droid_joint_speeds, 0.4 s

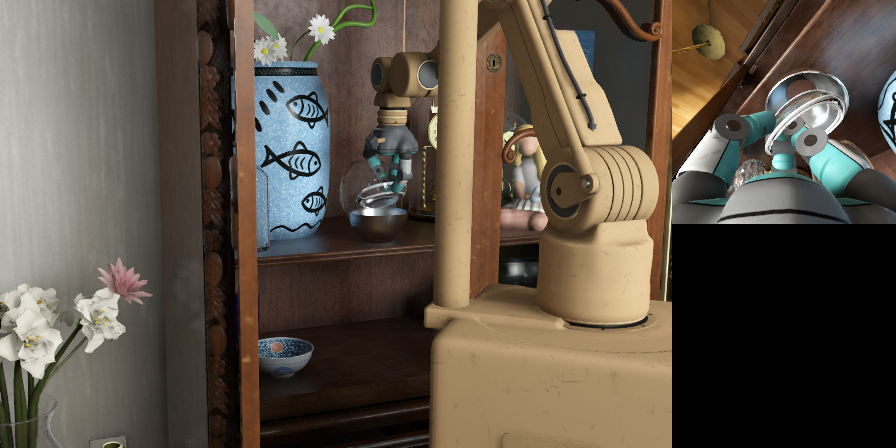R joints -47 34 116 0 89 -10, 445 448 946, 1 2 -100, 55 84 2, 3, tips 0 -19 118, 8 4 119, -7 4 118. Torso joints 13. Camera -1178 -119 1162, 91 38 -17, 39 -92 0

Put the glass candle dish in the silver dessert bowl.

[-0.02, 0.36, 0.04, -0.06, 0.40, 0.02, 0.99, 0.000, 0.000, 0.000, 0.000, 0.000, 0.000, 0.000, 0.000, 0.000, 0.000]
